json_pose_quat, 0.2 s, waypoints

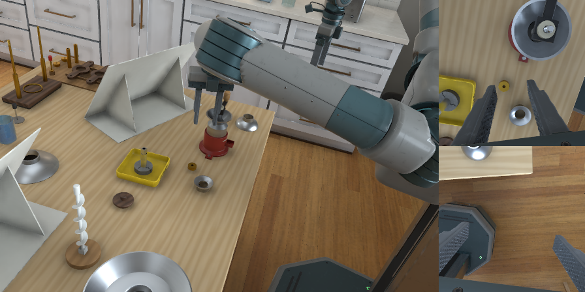R 419 -369 258, 0 0 -100, 0 -100 0, 128. L 626 72 165, 0 0 -100, -84 -54 0, 46. Base. Camera 217 970 791, 29 -76 -59, -88 -45 14
{"right": {"position": [0.419, -0.369, 0.258], "rotation": [0.001, -1.000, 0.000, 0.001], "gripper": 0.128}, "left": {"position": [0.626, 0.072, 0.165], "rotation": [0.001, 0.878, -0.479, 0.001], "gripper": 0.046}, "base": [0.000, 0.000, 0.000]}

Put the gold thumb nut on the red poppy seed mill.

{"right": {"rotation": [0.000, -1.000, 0.000, 0.000]}, "left": {"position": [0.627, 0.107, 0.116], "rotation": [0.001, 0.920, -0.392, 0.000]}, "base": [0.000, 0.000, 0.001]}
